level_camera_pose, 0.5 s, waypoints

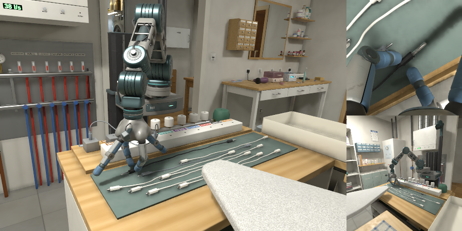R -113 364 674, 0 100 0, -67 0 75, 19, tips 0 -19 158, 124 0 138, 0 19 157, -124 0 138. Base. Camera 1180, 1 28 96, 100 -4 0
R472591419500600500433500575019t500500500i500500500m500500500r500500500 B500500500

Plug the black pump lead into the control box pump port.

R471594419500600500433500575020i500500499r500500499
